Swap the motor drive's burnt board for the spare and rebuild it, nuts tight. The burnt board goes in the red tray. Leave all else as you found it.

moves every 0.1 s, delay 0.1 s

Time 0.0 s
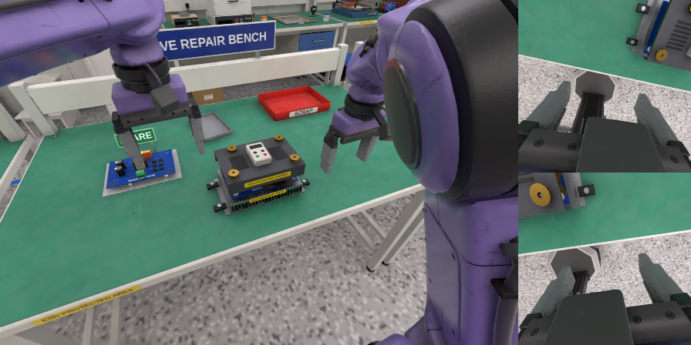C543 R548585354500600500592500540094e527507276 L459562332500600500592500539094e440512250 E477543

hold
R500497500 L500497500
R500490500e500491500 L500491500e500491500
R500481500e500482500 L500481500e500482500
R500472500e500474499 L500472500e500474500
R500467499e501471498 L500466499e500472500
R500468499e501471499 L500468499e500472500
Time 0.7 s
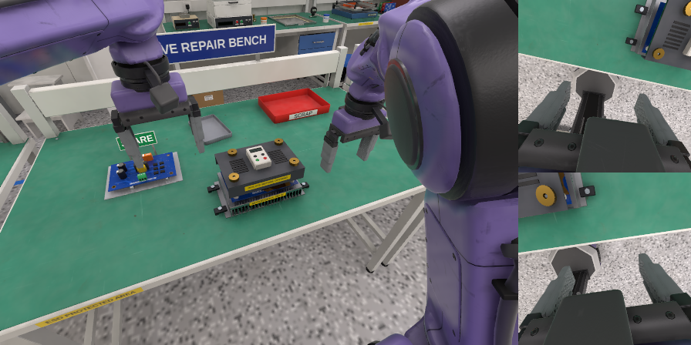C543 R548584354500600500592500540094e527505276 L459561332500600500592500539094e440511250 E477543

R500470500e501472499 L500471500e500472500
R500475500e500473501 L500475500e500472500
R500482500e499476502 L500482500e500475500
R500490500 L500490500
hold
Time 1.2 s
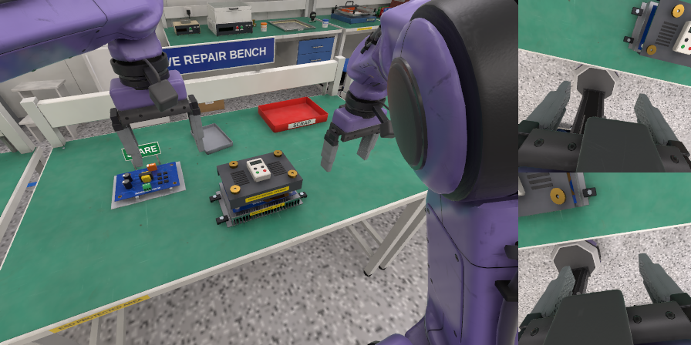C543 R548585354500600500592500540094e527506276 L459562332500600500592500539094e440511250 E477543

hold
hold
hold
B500500495
B500500486
B500500474
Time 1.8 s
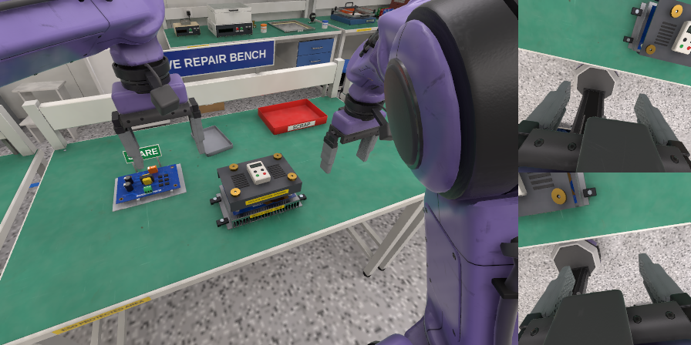C543 R548585354500600500592500540094e527507276 L459562332500600500592500540094e441512250 E477543

R502500500 B500500464
B500500454
L502500500 B500500445
R501500499 B500500438
R501500499 B500500432
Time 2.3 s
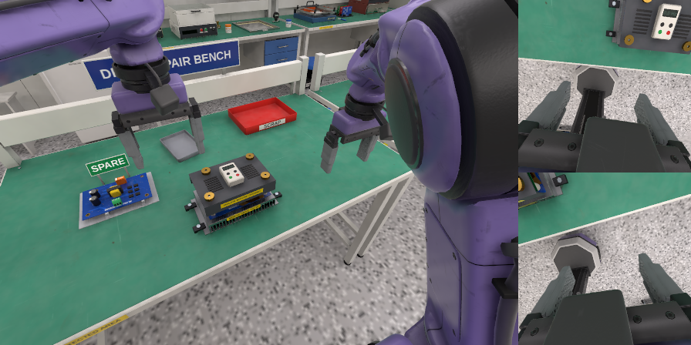C543 R548585354500600500592500540094e529507275 L459562332500600500592500539094e441512251 E477543

L501499500 B500500426
B500500422
B500500421
L501500500 B500500420
B500500421
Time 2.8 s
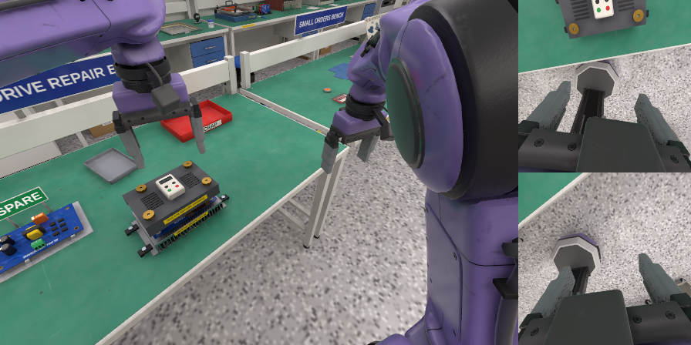C543 R548585354500600500592500540094e529506275 L459562332500600500592500539094e442512252 E477543

B500500423
B500500427
B500500433
B500500440
B500500448
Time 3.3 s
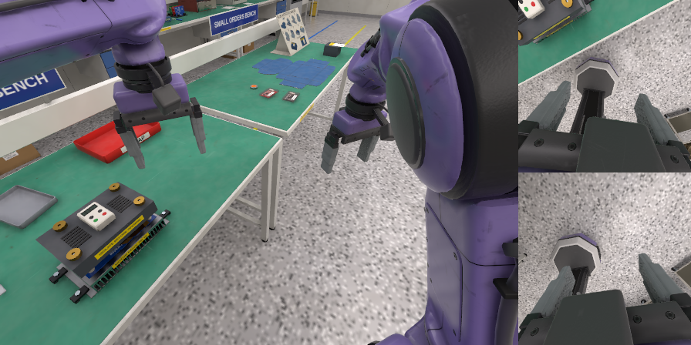C543 R548585354500600500592500540094e528506275 L459562332500600500592500539094e441512251 E477543

L498500499 B500500456
B500500466
B500500477
R498499500 B500500488
L498499499 B503500496
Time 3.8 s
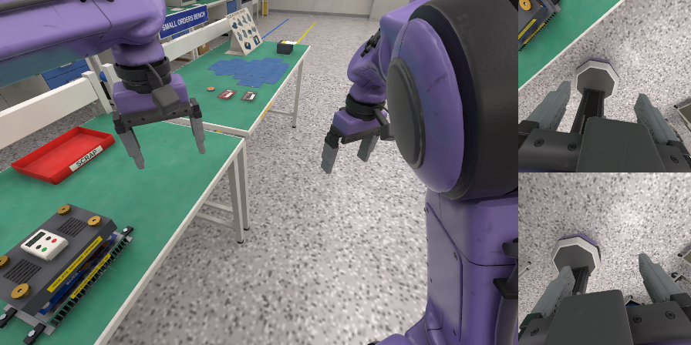C543 R548585354500600500592500540094e527506276 L459562332500600500592500539094e440512250 E477543

B512500500
R498500501 B526500501
R498502504 L498502504 B539500501
B549500500
B557500500
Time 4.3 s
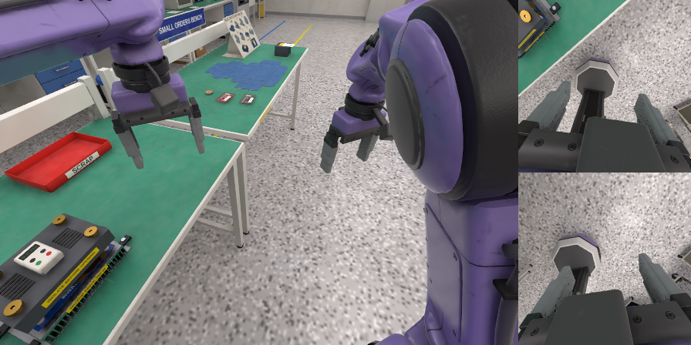C543 R548585354500600500592500540094e525507280 L459562332500600500592500539094e439512254 E477543

B562500500
B563500500
B561500500
B556500500
B548500500
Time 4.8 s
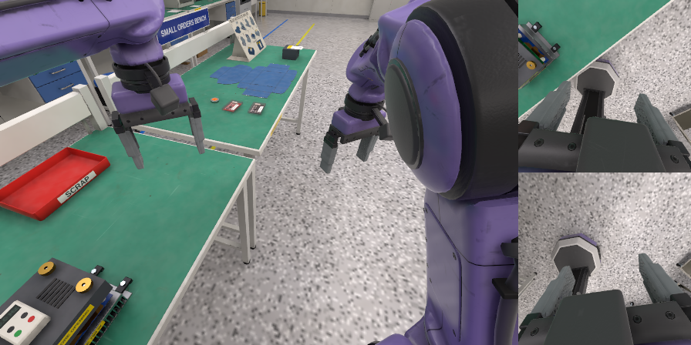C543 R548585354500600500592500540094e526507278 L459562332500600500592500539094e439512252 E477543

B537500500
B525500500
B512500500
B503500504
B502500513
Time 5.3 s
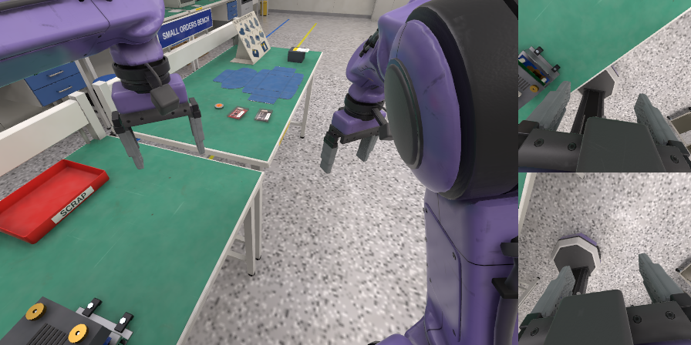C543 R548585354500600500592500540094e527506275 L459562332500600500592500539094e441512249 E477543

B504500525
L497501501 B507500536
R496501503 B510500546
B512501555
B513501563
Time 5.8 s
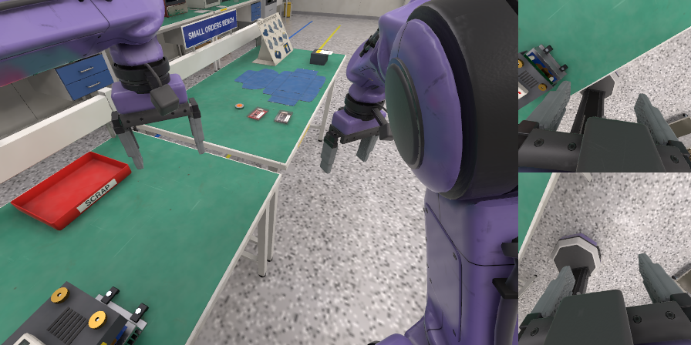C543 R548585354500600500592500540094e525507277 L459562332500600500592500539094e439512249 E477543

R499499499 L499499498 B514501568
B516501573
R498500500 L498500500 B516501577
B517501579
B517501579
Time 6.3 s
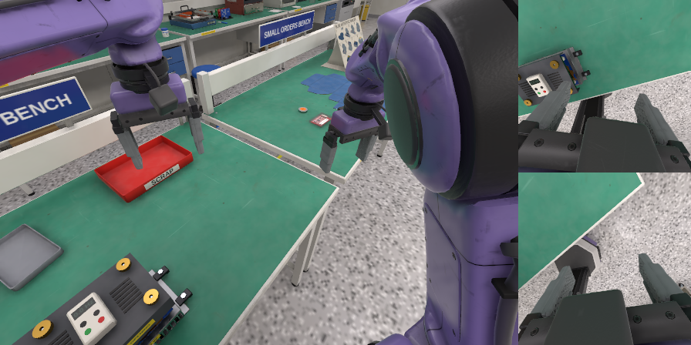C543 R547585354500600500592500540094e524507277 L459562332500600500592500539094e439512248 E477543

B516501578
B515501575
B515501570
B514501564
R501500500 L501500500 B512501557
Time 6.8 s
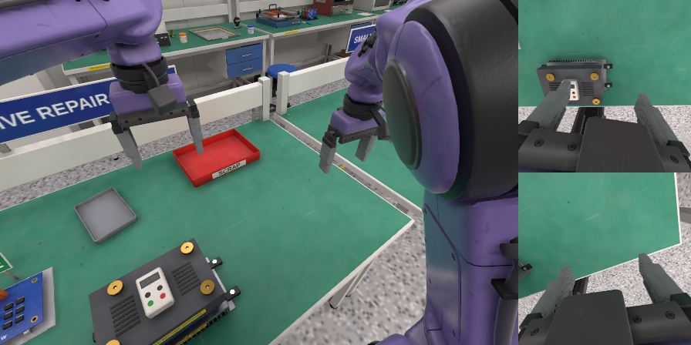C543 R547585354500600500592500540094e525507277 L458562332500600500592500539094e439512249 E477543

B510501548
B508501538
R502499499 L502499499 B506501528
B504500517
R503500499 L503500500
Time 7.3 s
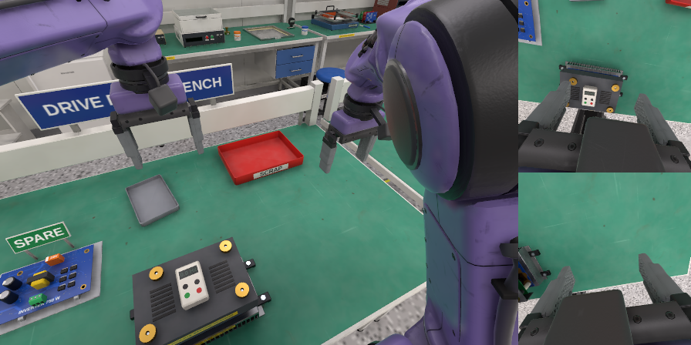C543 R547585354500600500592500540094e527507276 L459562332500600500592500539094e441512250 E477543

L502500500
R502500499
hold
hold
hold
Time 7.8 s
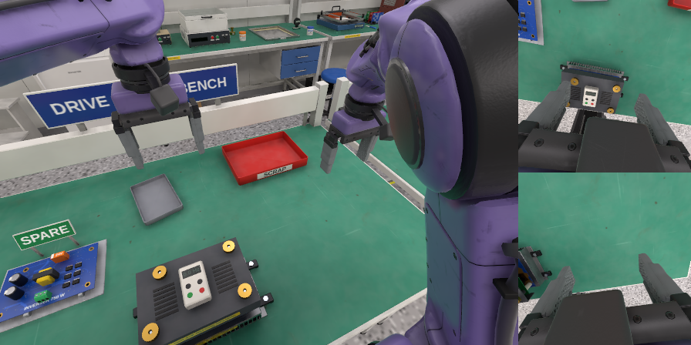C543 R548585354500600500592500540094e527507276 L459562332500600500592500539094e440512250 E477543

hold
hold
hold
E510506
E535519
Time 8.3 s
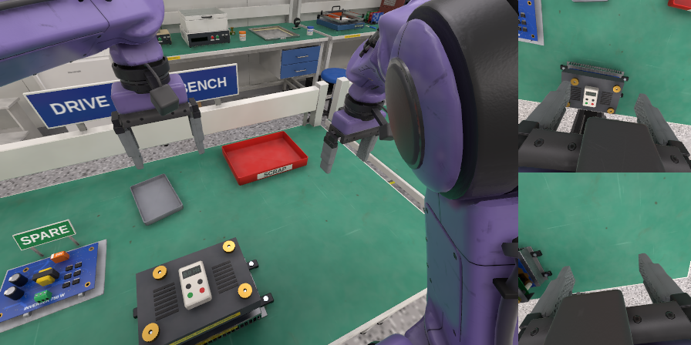C543 R548585354500600500592500540094e527507276 L459562332500600500592500539094e440512250 E477543

E564535
E583545
E580543
E556530
hold
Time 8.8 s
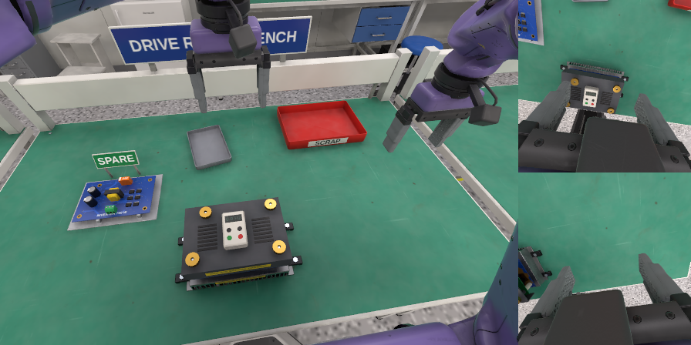C554 R586582333500600500600500507094e541503267 L495558342500600500600500507094e451508271 E496553

hold
hold
hold
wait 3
L499501500500501500500
L498503498499504500500
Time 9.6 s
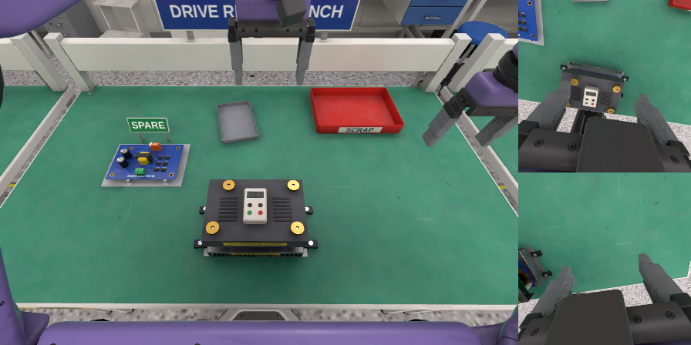C556 R593581328500600500600500500094e543502265 L503558343500600500600500500094e453508275 E500556

L495507497498509500500
L492512494496515501500
L488517492495522501500
L486522489493528501500
L483525485492534500500
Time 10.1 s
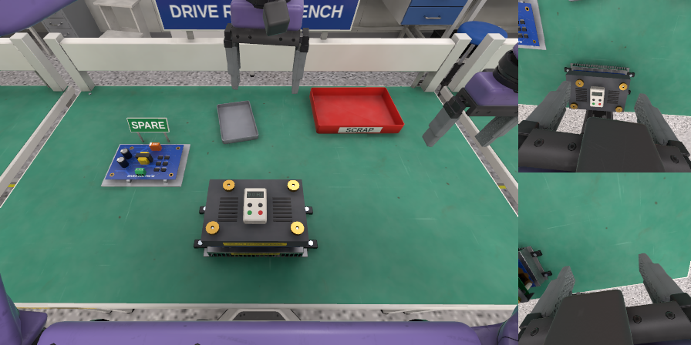C556 R593581328500600500600500500094e543502265 L500562341499600496598500482094e449507276 E500556

L482528481491541499500
L481530477490547497500
L480531474490552496500
L480531471490557494500
L479530468490562493500
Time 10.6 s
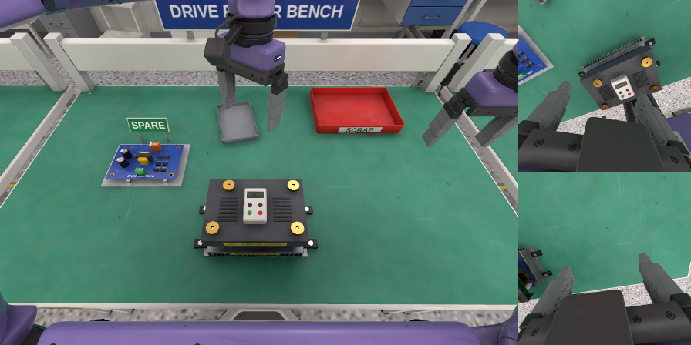C556 R593581328500600500600500500094e543502265 L492574333495599485570492429094e437509280 E500556

L480528465491566491500
L481526464492568489500
L482524463493570488500e457515508
L482522464494571487500e458516505
L483520464496571486500e459517503
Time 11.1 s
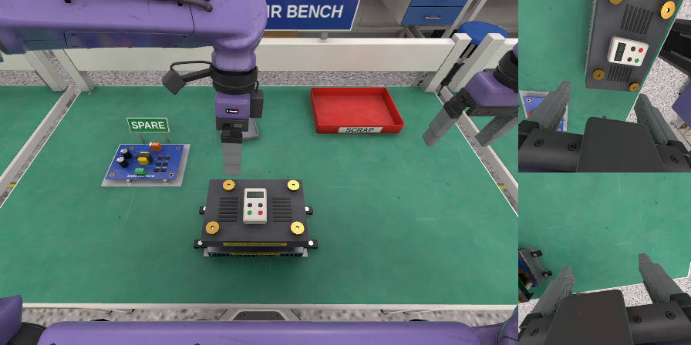C556 R593581328500600500600500500094e543502265 L485585318492598480482478404094e419514284 E500556

L484517466498570486500e460519501
L485515468499568487500e461519500
L486513471501565488500e464520498
L488511473503562489500e467519497
L490510476504557490500e469519496
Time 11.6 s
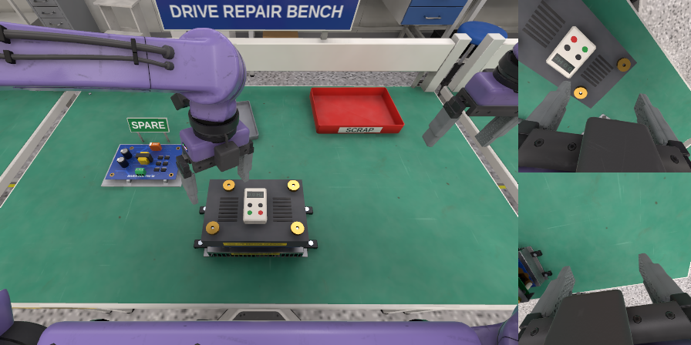C556 R593581328500600500600500500094e543502265 L479591306492599485412486454094e407520284 E500556

L491508479505552491500e472517495
L492507482505546493500e476516495
L493505485505539494500e480514495
L494504488505533496500e484512495
L496503491504525497500e487509496
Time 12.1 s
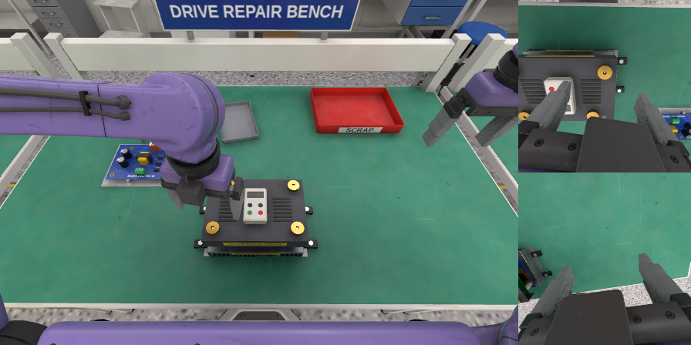C556 R593581328500600500600500500094e543502265 L475595297498600496404499528094e394528282 E500556

L497502494503518498500
L499501496
L499501498
L500501499500502500500
hold
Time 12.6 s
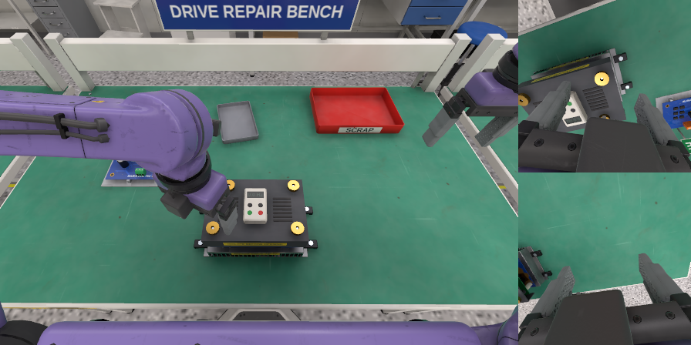C556 R593581328500600500600500500094e543502265 L474596295500600500411500546094e392530281 E500556

hold
hold
hold
R499501501500502500500
R499504502499504500500e504500501
R497507504499508500500e508499502
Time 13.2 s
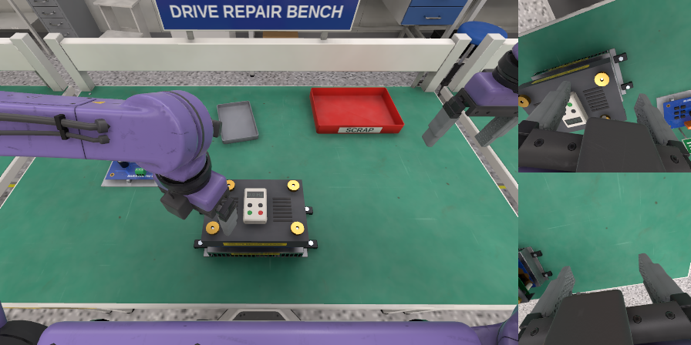C556 R593581328500600500600500498094e543502265 L474596295500600500412500547094e392530281 E500556

R496511507498512500500e512499503
R494514509498516501500e515499505
R492517512498520501500e519499507
R489520514498524501500e522499507
R486521517499528500500e525500507
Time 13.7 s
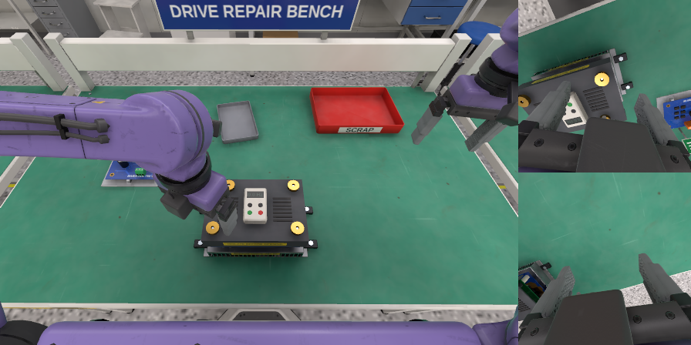C556 R590587332499600497597500476094e550502267 L474596295500600500412500547094e392530281 E500556

R484521520500531501500e528501508
R481521523501533501500e531502508
R478520525502535502500e533503508
R474517528503537504500e535504508
R471514529504539505500e536506507
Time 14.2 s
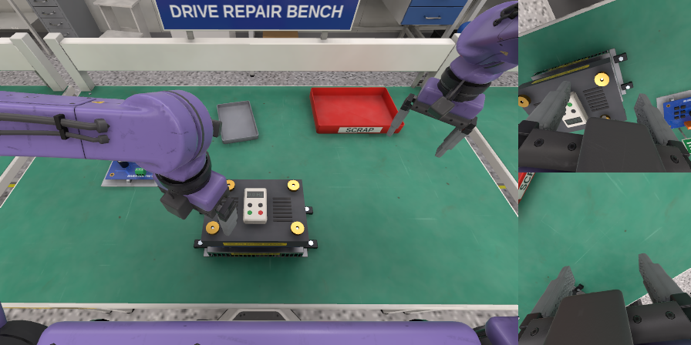C556 R582596341496600499576502435094e562503270 L474596295500600500412500547094e392530281 E500556

R467511529504539507500e538507506
R462509525503538509500e540509505
R455505517501534511500e544510502
R445501501497525512500e549512497
R437496477493508511500e553514492
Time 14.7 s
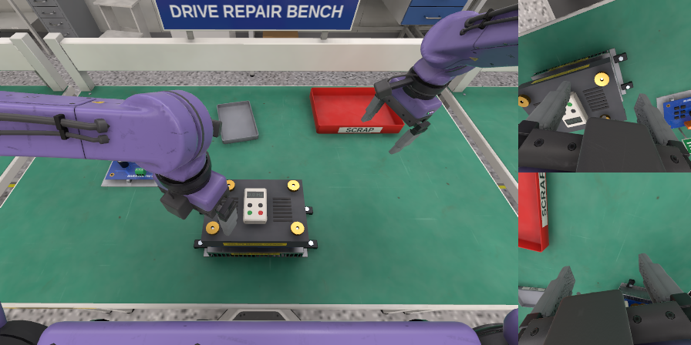C556 R566599350485599505535510407094e578506272 L474596295500600500412500547094e392530281 E500556

R437491452491488507500e553515486
R446485435493471501500e550515482
R461481431497460495500e546515480
R476478437501457492500e540516481
R488478448505460490500e534516483
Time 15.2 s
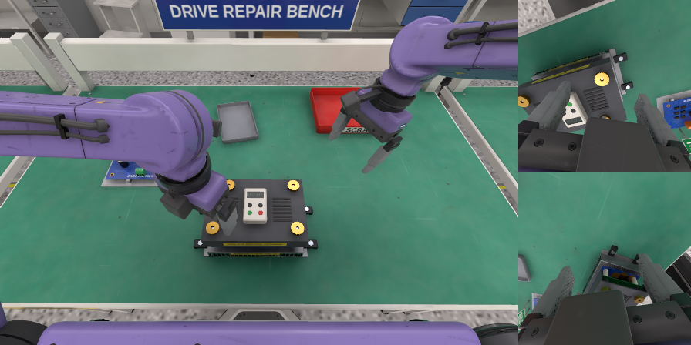C556 R546594327485599492564503423094e597512266 L474596295500600500412500547094e392530281 E500556

R496480461507466490500e528514485
R500483472508473490500e521512488
R502487482507481492500e515509491
R502492489505488495500e509506495
Re505503498
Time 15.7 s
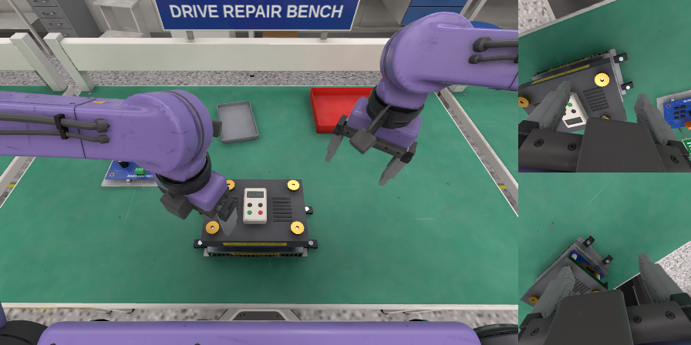C556 R545587316499600499587501451094e606517261 L474596295500600500412500547094e392530281 E500556

hold
R500500499
hold
hold
R494499500500500500460e498502506 L499500500500500500460
R485498502500499500460e494502513 L499501500500499500460
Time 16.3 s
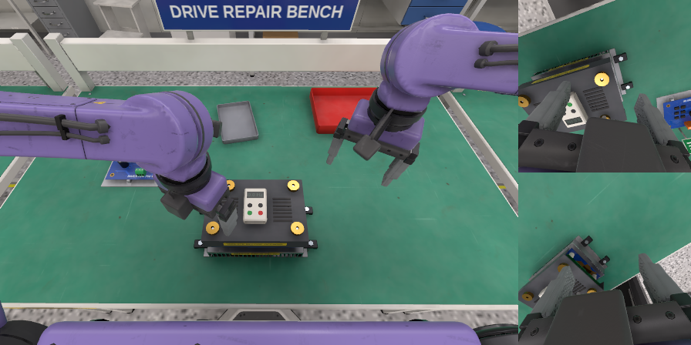C556 R545587315500600500588500453092e607517261 L474596295500600500412500547083e392530281 E500556

R470497505500499500460e482495521 L499501500500499500460
R455496508500500500475e468487526 L500501500500500500482
R442497509500500500500e455483530
R436501510e448485531
R444513508e454492530
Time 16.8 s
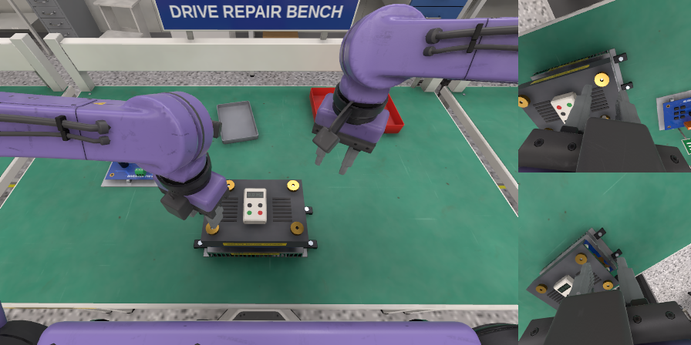C556 R528586318501600500588499453036e594513271 L474596295500600500412500547037e392530281 E500556

R457526506e464499528
R475530503
R488526502
R496517501
hold
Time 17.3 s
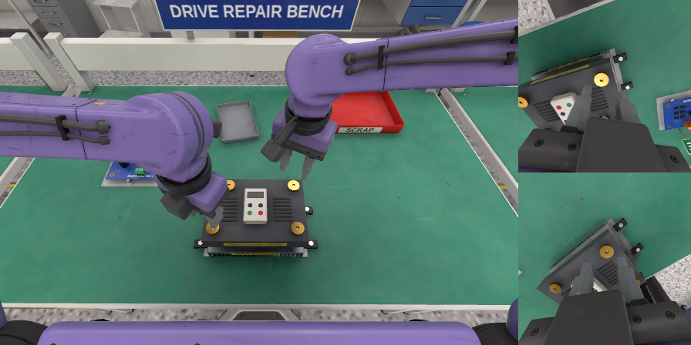C556 R516595320500600500589500453036e584513279 L474596295500600500412500547037e392530281 E500556

R499503500500500500500
hold
R500500500
hold
R501504499 L500504499
R502511499 L501511498
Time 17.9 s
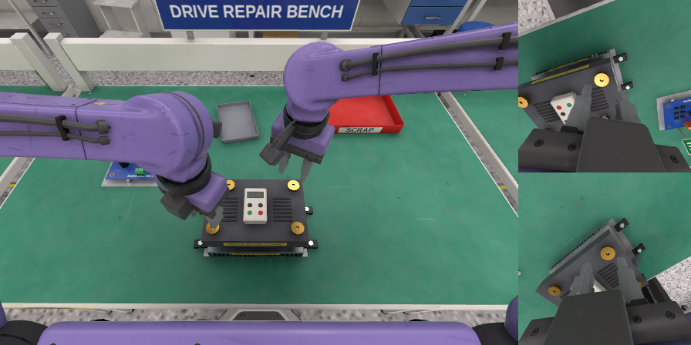C556 R516596320500600500589500453036e584513279 L474596295500600500412500547037e392530281 E500556

R503521498 L502521497
R503530498e500508510 L503530497
R503533498e500510512 L503533498
R502529498 L502529498
R501520499 L500520499
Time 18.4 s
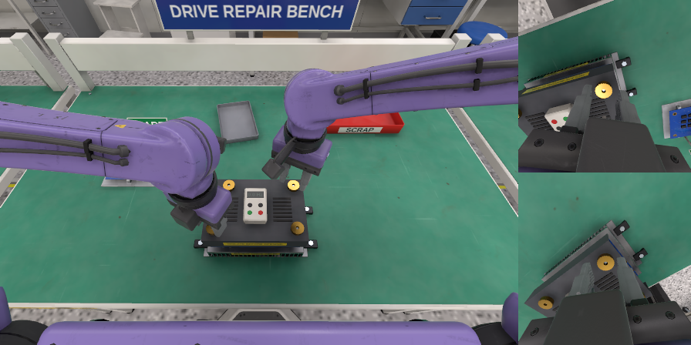C556 R517607319500600499589500453036e583516283 L475607294500600500412500547037e393533285 E500556

R500511499 L500511499
R500505499500500500478 L499505499500500500477
hold
L500500500
hold
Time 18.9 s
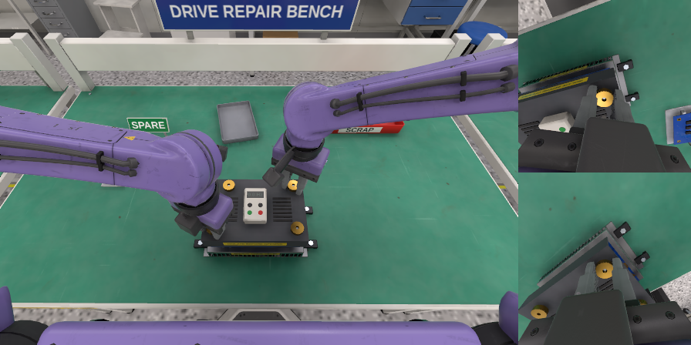C556 R517609319500600500589500454024e583517284 L475610294500600500412500547024e394534286 E500556

R500501500500493500500 L500500500500493500500
R500501500500481500500 L500500500500481500500
R500501500500464500500e513515509 L500500501500463500500
R500501500500446500500 L500500501500446500500
R500500500500433501500e521529515 L500500501500433500500e509476487
R500500500500426501500 L500500501500427500500
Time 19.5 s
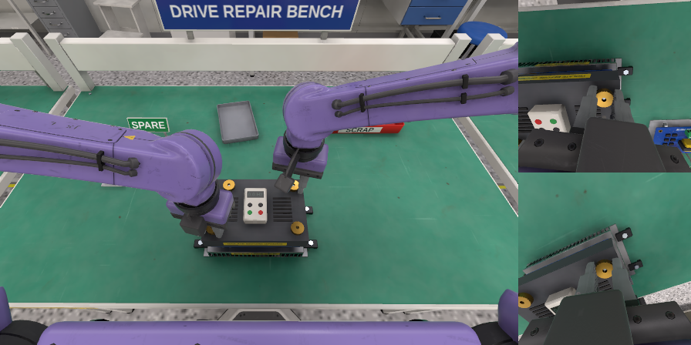C556 R517609319501600500600499493023e587522287 L475610294500600500400500506024e396528283 E500556

R499500500499424501500e520532515 L499500501500425500500
R499500500499424501500 L499500501500424500500
R499500500499424501500e515532514 L499500501500424501500e519468480
R499500500500424501500 L499500500500424501500
R499500500500423501500e512532511 L498500500500424501500
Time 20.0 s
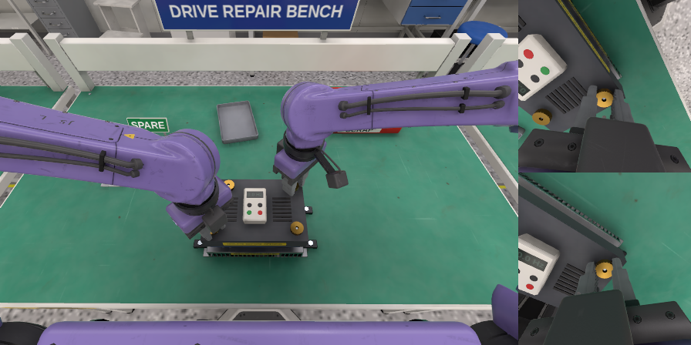C556 R517609319501600500555500583023e594534292 L475610294501600500445500417023e402516276 E500556

R499500500500423501500 L498500500500424501500e527469475
R499500500500423501500 L498500500500424501500e520479482
R498500499499424500500 L498500500500424501500e512489490
R498500499499424500500 L498500499500424501500e505496497
R499500499499424500500 L498500499499424500500e504497498
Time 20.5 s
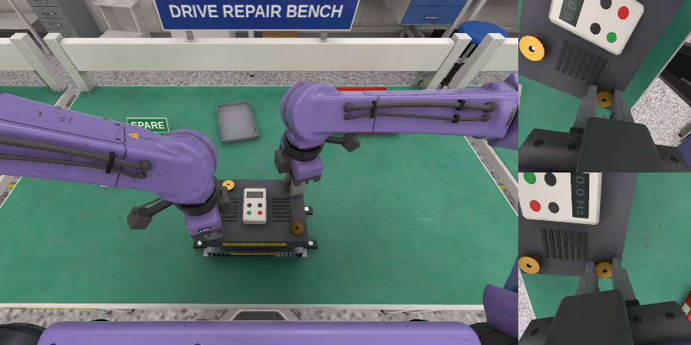C556 R517609319500600500454500589023e597545296 L475609294500600500546500411023e409508269 E500556

R499500499499424501500 L498500499499424500500e503497498
R499500498499424501500 L498500499499424500500e502498499
R499500498500424500500 L499500498499424500500e500500500
R499500498500423500500 L499500498500424500500e498501501
R499500498500429500500 L499500498500430500500e498502502
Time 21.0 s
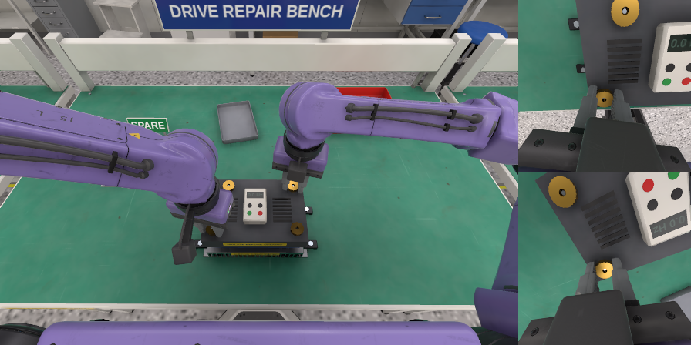C556 R517609319500600500400500503023e598556298 L475610294500600500600500497023e410508268 E500556

R500500498500439500500 L499500498500440500500e497502502
R500500498500463500500 Le494506505
R500500498500494500500 L500500498500493500500
R500500498500525500511 L500500498500525500511e484517515
R500500498500550500500 L500500498500550500500
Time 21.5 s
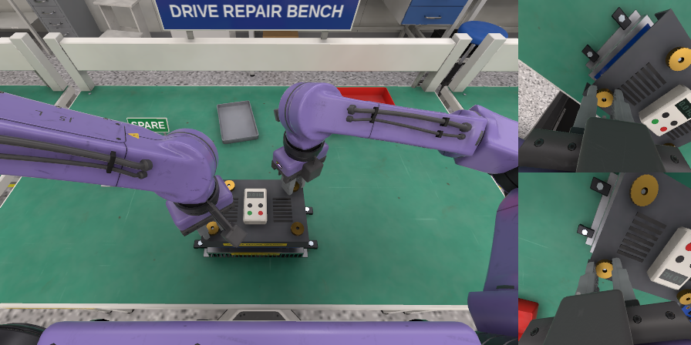C556 R517609319500600500414500449023e598560299 L475609294500600500585500552024e407510270 E500556

R500500499500565500500e500478496 L500500499500566500500e476530524
R500500500500572500500 L500500500500573500500
R500500501500575500500e499476495 L500500501500575500500e479533523
R500500501500576500500 L500500501500575500500
R500500500500576500500e497475494 L500500501500576500500e484532519
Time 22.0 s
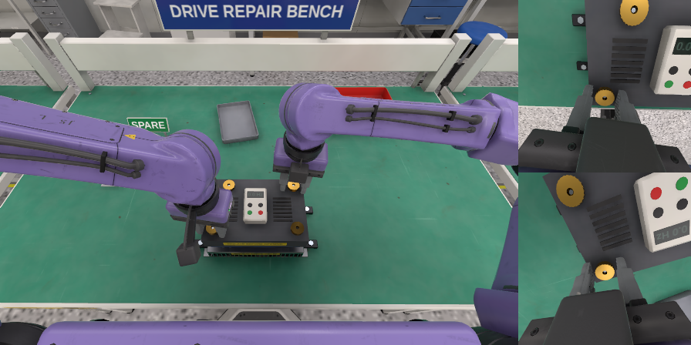C556 R517610319500600500407500536034e598551297 L475610294500600500593500463034e398522280 E500556

R500499500500576500500 L500500500500576500500
R500499500500576500500e495474493 L500500500500576500500e488531516
R500499500500576500500 L500500500500576500500
R500500500500576500500e493474492 L500500500500576500500e491530513
R500500500500576500500 L500500500501576500500
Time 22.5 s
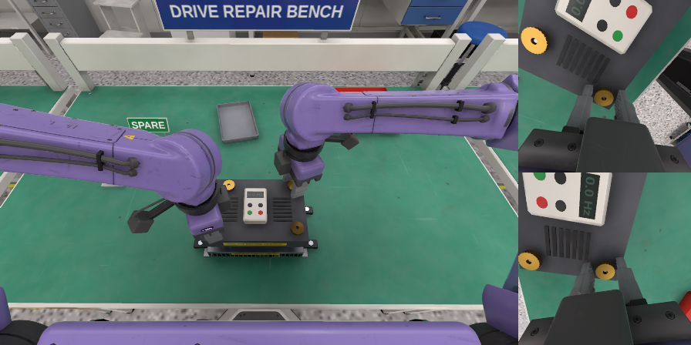C556 R517610319500600500487500599034e596539294 L475609294500600500513500401034e394534286 E500556

R500500500500576500500e491474491 L500500500500575500500e493529511
R500499500500576500500 L500500500500575500500
R500500500500576500500e488472489 L500500500500576500500e495528510
R501500500500576500500 L500500500500576500500
R501500500500576500500e484471487 L500500500500576500500e496527508
